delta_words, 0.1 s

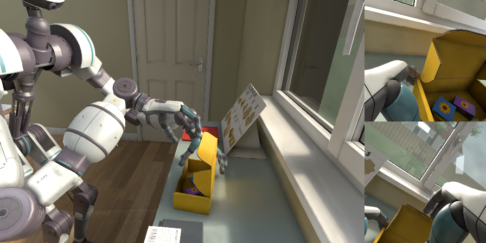R 16 337 686, 48 87 -14, 84 -50 -24, 71, tips 21 12 153, 30 104 154, 6 104 154. L 85 508 738, -19 70 -68, -96 0 27, 119, tips 21 25 145, 30 -141 147, 6 -141 148. Base. Camera 1346, 1 39 92, 100 -1 0

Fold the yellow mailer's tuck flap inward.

R right 0 open 1t500499500i500500500m500501500 L left 3 down 1 near 11 ccw 1t500500500i500500499m500500500 B500500500
